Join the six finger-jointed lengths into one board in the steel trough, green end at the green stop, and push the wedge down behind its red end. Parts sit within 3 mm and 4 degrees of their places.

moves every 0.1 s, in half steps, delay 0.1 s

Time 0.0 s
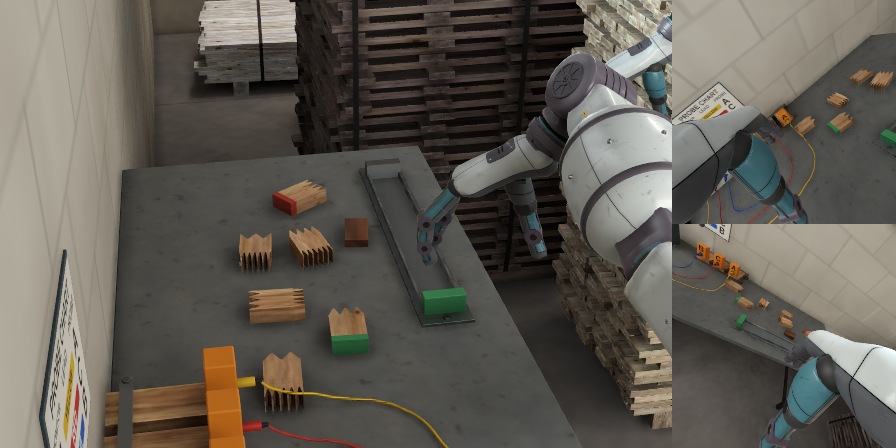C529 R623684678500600500400500502119t521486652i530630654m506630655e729705711 L548673554500600500600500498119t522514652i530370654m506370654e597648444

hold
B500500504
B500500515
B500500531
B500500546
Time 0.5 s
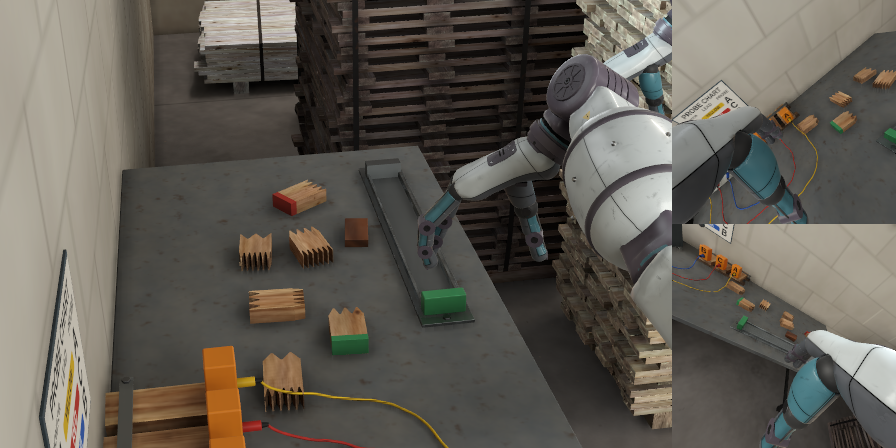C529 R620684676500600500400500499119t521486652i530630654m506630655e726705711 L548673550500600500600500501119t522514652i530370654m506370654e599648442

B500500559
B500500569
B500500575
B500500578
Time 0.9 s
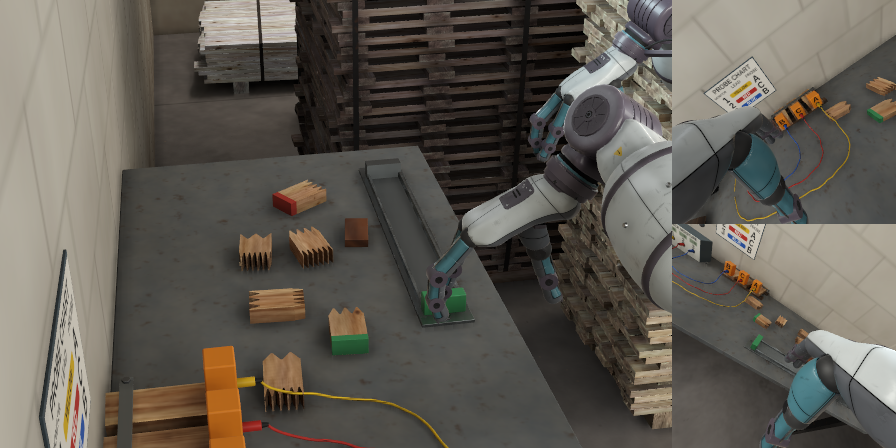C529 R599684655500600500402500482119t521486652i530630654m506630655e701705708 L549673518500600500598500518119t522514652i530370654m506370654e616648423

B500500578
B500500575
B500500567
B500500556
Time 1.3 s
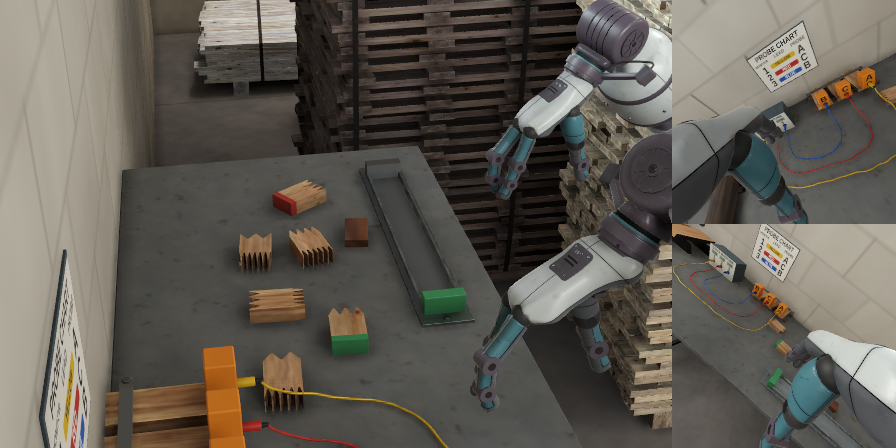C529 R578684624500600500408500462119t521486652i530630654m506630655e666704698 L558673480500600500592500538119t522514652i530370654m506370654e644648401

B500500543
B500500528
B500500512
B500499502
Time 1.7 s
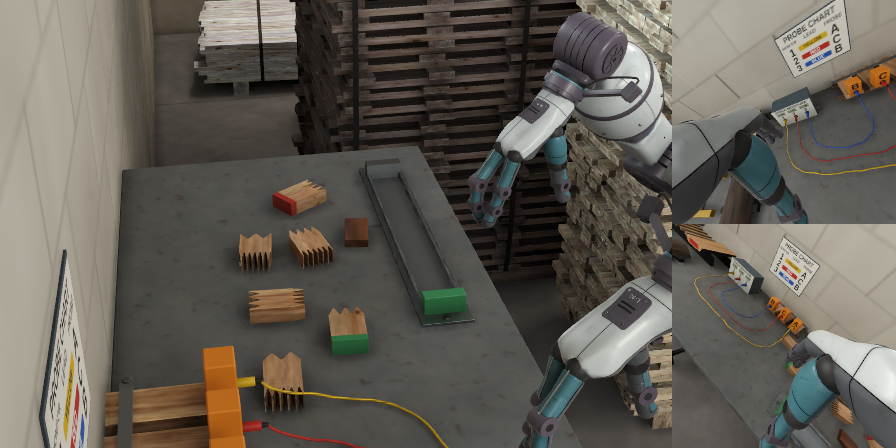C529 R570684607500600501412500452119t521486652i530630654m506630655e646704688 L566673462500600500588500548119t522514652i530370654m506370654e663648391

B499497499
B499494500
B498491500
B498489500
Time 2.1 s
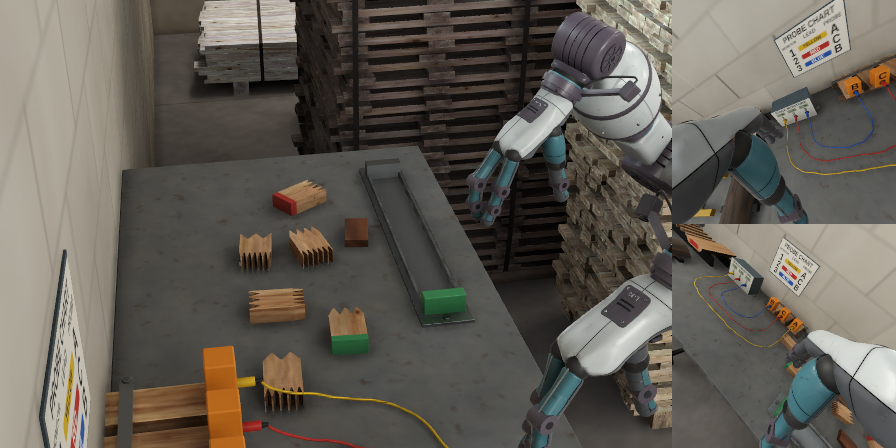C529 R570684608500600500412500452119t521486652i530630654m506630655e645705689 L566673462500600500588500548119t522514652i530370654m506370654e663648391

B497487500
B497484501
B496481500
B496479500
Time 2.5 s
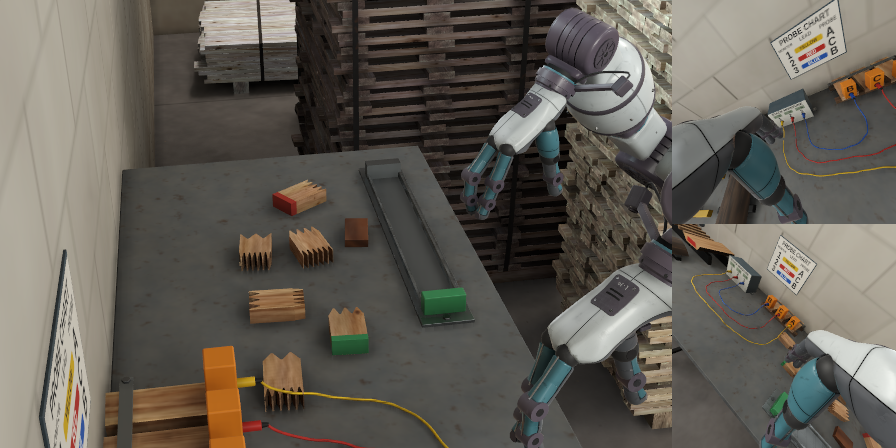C529 R568684614500600500412500452119t521486652i530630654m506630655e644705694 L564673468500600500588500548119t522514652i530370654m506370654e662648397

B495477500
B495475500
B494473500
B494471500
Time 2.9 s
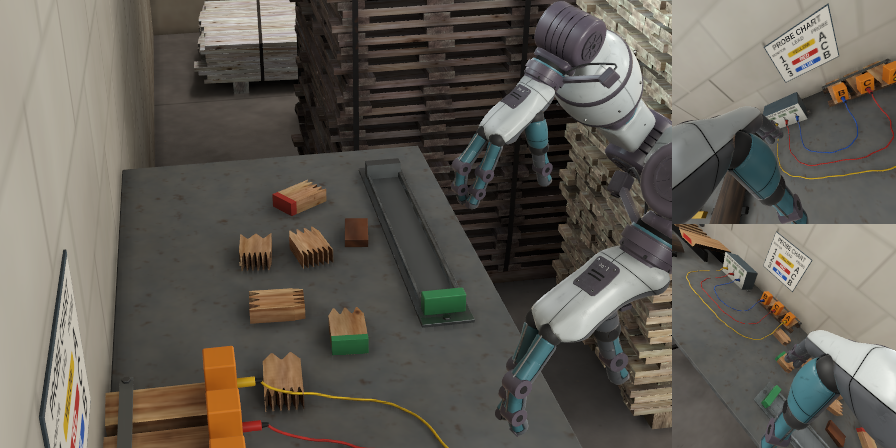C529 R565684623500600500412500452119t521486652i530630654m506630655e641705702 L561673478500600500588500548119t522514652i530370654m506370654e659648405

B493469500
B493468500
B493466500
B493464500
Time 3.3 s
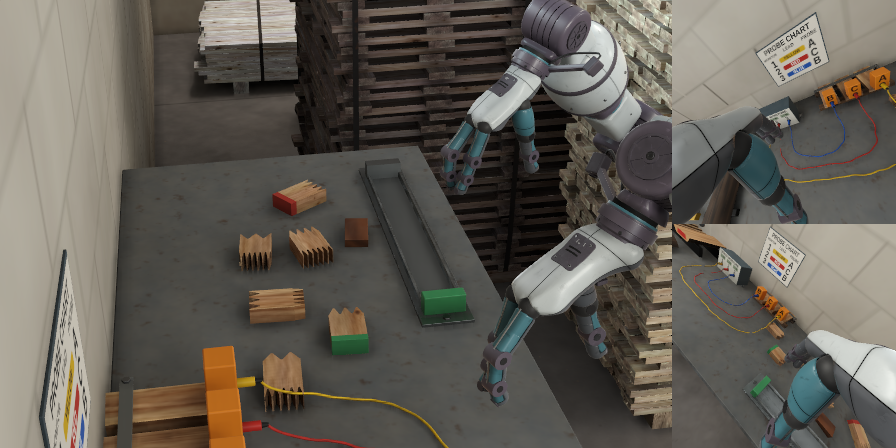C529 R561684635500600500412500452119t521486652i530630654m506630655e638705714 L558673490500600500588500548119t522514652i530370654m506370654e656648417

B492462500
B492461500
B492461500
B492460500
